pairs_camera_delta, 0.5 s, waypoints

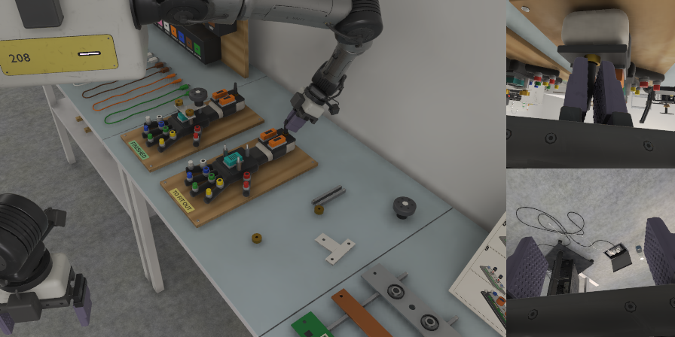R -292 207 704, 1 75 67, 99 -8 8, 94. L 113 -127 1442, -56 70 45, 22 65 -73, 10. Base. Camera 958, -1 -74 -67

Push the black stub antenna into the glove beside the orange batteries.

R: position x=+0 y=+0 z=+0 | L: position x=-1 y=+2 z=+1 grip=-10 | base forward=+0 left=+0 turn_left=+0.0
